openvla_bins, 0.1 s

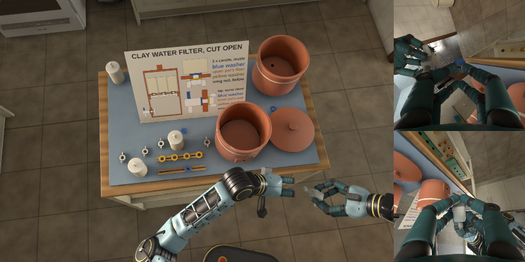R 366 194 872, -65 1 76, -36 88 -33, 0, tips 19 -5 130, 19 8 130, -19 18 131, -19 -18 131. L 277 167 901, 78 13 62, -62 0 78, 7, tips 19 11 130, 19 -12 130, -19 -6 130, -19 4 130. Base. Camera 1941, 0 -32 -95

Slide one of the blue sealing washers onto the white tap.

128 128 128 128 128 128 0 128 128 128 128 128 128 128 128 128 128 128 128 129 125 123 129 132 129 0 128 128 128 128 128 128 128 128 128 128 128 128 128 128 128
